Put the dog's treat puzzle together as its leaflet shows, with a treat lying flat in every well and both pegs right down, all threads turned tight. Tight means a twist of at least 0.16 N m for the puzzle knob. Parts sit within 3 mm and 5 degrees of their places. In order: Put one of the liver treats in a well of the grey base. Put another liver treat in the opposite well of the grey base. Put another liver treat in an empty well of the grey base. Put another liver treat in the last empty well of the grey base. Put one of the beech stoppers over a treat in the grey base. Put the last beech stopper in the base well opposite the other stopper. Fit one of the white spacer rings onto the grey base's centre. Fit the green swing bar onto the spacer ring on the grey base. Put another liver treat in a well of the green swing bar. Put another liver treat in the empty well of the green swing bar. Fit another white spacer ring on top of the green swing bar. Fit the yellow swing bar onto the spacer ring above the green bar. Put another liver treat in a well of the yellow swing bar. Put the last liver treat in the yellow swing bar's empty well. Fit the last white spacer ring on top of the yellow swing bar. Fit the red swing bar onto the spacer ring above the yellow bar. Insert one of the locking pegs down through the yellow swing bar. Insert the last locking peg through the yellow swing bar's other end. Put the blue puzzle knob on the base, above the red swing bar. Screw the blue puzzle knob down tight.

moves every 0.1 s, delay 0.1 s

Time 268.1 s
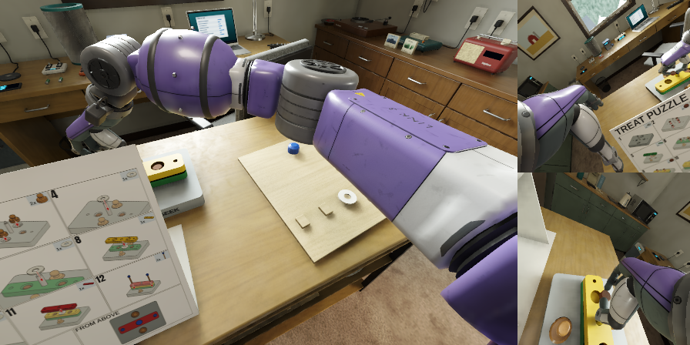C545 R422584330500600500401500511007t517533605i517566607m506545565r490543558e518541314 L374528258500600500546500411096t515512623i521394624m504394625r487393622e388525178 E473545

R492519501e492506496
R498515501t500502499i500498499
R500507501t500501500m500499501r500499501
R501503500500500500500m500499502r500499502
hold
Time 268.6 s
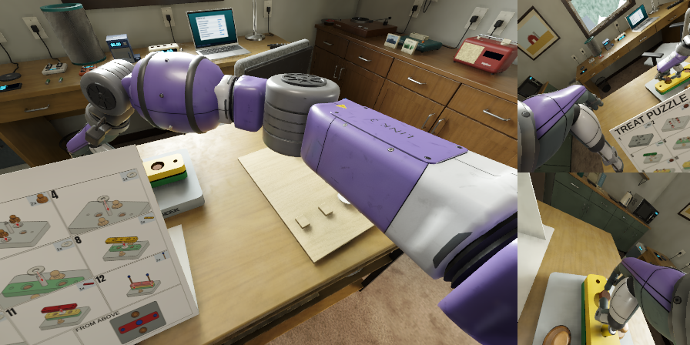C545 R420591331500600500401500511007t518532606i518565607m506544566r490542559e516543313 L374528258500600500546500411096t515512623i521394624m504394625r487393622e388525178 E473545

Rt500502499i500499500m500500502
hold
hold
Rr500500501
hold
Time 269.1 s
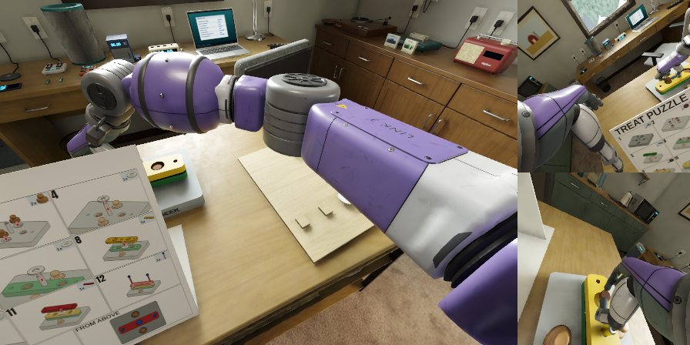C545 R420591331500600500401500511007t517533606i517565608m506544568r490542560e516543313 L374528258500600500546500411096t515512623i521394624m504394625r487393622e388525178 E473545

hold
R499505501i500498499
R499510502t500502499
R499511501m500500499r500500499
R499509500
hold
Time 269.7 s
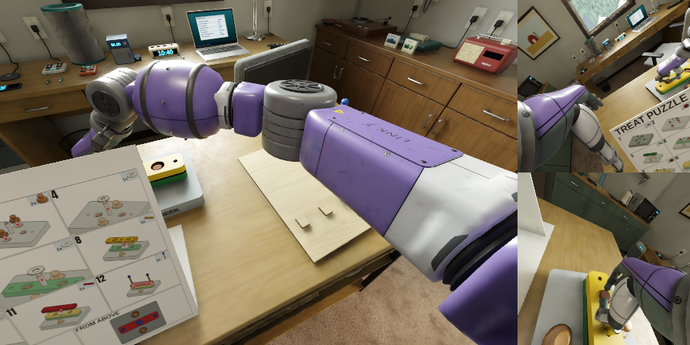C545 R419595331500600500401500511007t517533606i517565607m506544567r490542560e516546313 L374528258500600500546500411096t515512623i521394624m504394625r487393622e388525178 E473545

hold
R500500500
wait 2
R500501500t500501500i500499500
Rt500499500i500501500
Rt500498500i500502500
Rt500497500i500503500
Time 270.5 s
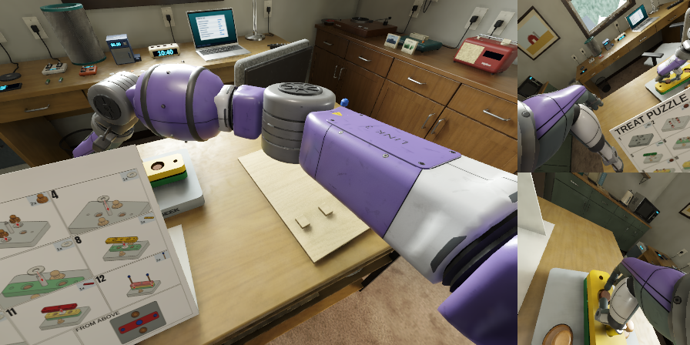C545 R419595331500600500401500511008t517532606i517566607m506544567r490542559e516546313 L374528258500600500546500411096t515512623i521394624m504394625r487393622e388525178 E473545

R500497500t499492501i499506500m500500503r500499503
R500492500t499492502m500499505r500499504
R500485500t499493501m500500505r500499505
R500479500t500497499m500500504
R500476500t500499499r500500502
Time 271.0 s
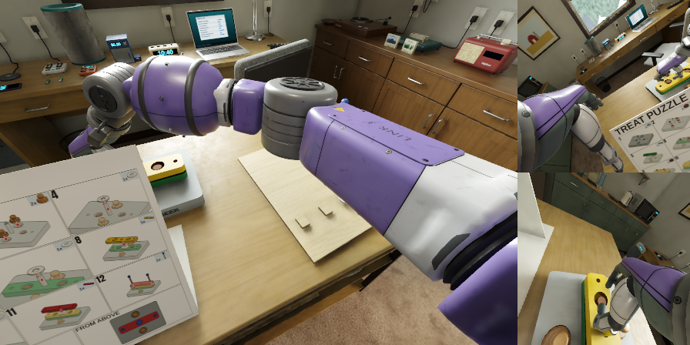C545 R419589331500600500401500511020t516523607i517572607m506544572r490540565e516543313 L374528258500600500546500411096t515512623i521394624m504394625r487393622e388525178 E473545

R500478500m500500502r500500501
R500483500r500500501
R500489500
R500495500
R500498500
